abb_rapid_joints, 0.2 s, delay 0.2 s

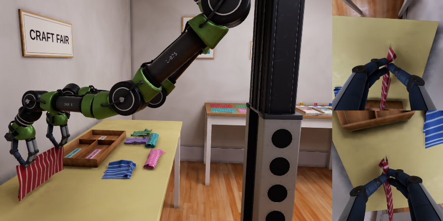R joints -9 33 64 -12 -59 -162, 732 -139 963, 0 0 -100, -99 12 0, 0, tips 0 -9 146, 12 6 147, -12 8 147. L joints -13 41 50 -7 -52 -170, 758 71 963, 0 0 -100, 100 -9 0, 0, tips 0 8 146, 12 -9 147, -12 -6 147. Torso joints 730. Base. Camera 194 970 1326, 6 -98 -18, -100 -6 1
T_ROB_R: MoveAbsJ [-8.9,33.4,64.4,-11.7,-58.9,-161.6], vmax, fine, tool0;
T_ROB_R: g_MoveTo 0.0;
T_ROB_R: Set_thumb [0.0,-8.7,145.5];
T_ROB_R: Set_index [11.5,6.2,146.7];
T_ROB_R: Set_middle [-11.5,7.6,146.8];
T_ROB_L: MoveAbsJ [-13.4,41.5,50.3,-6.6,-52.0,-169.6], vmax, fine, tool0;
T_ROB_L: g_MoveTo 0.0;
T_ROB_L: Set_thumb [0.0,8.4,146.2];
T_ROB_L: Set_index [11.5,-8.5,147.4];
T_ROB_L: Set_middle [-11.5,-6.0,147.5];
Set_torso [730.3];
Set_base [0.0,0.0,0.0];

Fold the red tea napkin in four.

T_ROB_R: MoveAbsJ [-11.2,24.9,76.9,-12.8,-63.4,-160.1], vmax, fine, tool0;
T_ROB_R: Set_thumb [0.0,6.5,138.1];
T_ROB_R: Set_index [11.5,-5.5,141.3];
T_ROB_R: Set_middle [-11.5,-4.7,141.2];
T_ROB_L: MoveAbsJ [-13.3,30.6,67.8,-6.3,-58.7,-170.2], vmax, fine, tool0;
T_ROB_L: Set_thumb [0.0,-8.7,137.6];
T_ROB_L: Set_index [11.5,5.4,141.2];
T_ROB_L: Set_middle [-11.5,7.9,140.8];
Set_base [-0.2,0.1,0.0];
